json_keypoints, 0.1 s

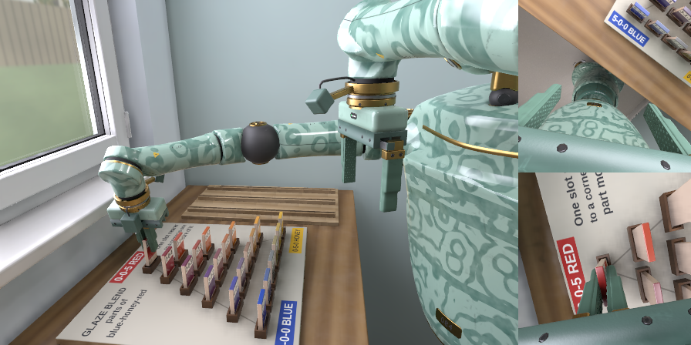R 661 -349 69, -12 -24 -96, -91 42 0, 7. L 328 -14 275, 0 0 -100, -7 -100 0, 110. Base. Camera 611 428 466, -25 -92 -31, -96 28 -4
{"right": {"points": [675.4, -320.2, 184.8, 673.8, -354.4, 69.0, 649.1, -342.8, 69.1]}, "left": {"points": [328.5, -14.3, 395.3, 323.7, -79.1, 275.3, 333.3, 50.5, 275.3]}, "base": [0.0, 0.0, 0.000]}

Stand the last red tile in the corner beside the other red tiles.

{"right": {"points": [675.8, -320.3, 173.1, 671.2, -353.0, 57.3, 652.8, -344.4, 57.4]}, "left": {"points": [328.6, -14.3, 395.3, 323.8, -79.1, 275.2, 333.4, 50.6, 275.3]}, "base": [0.0, 0.1, 0.000]}
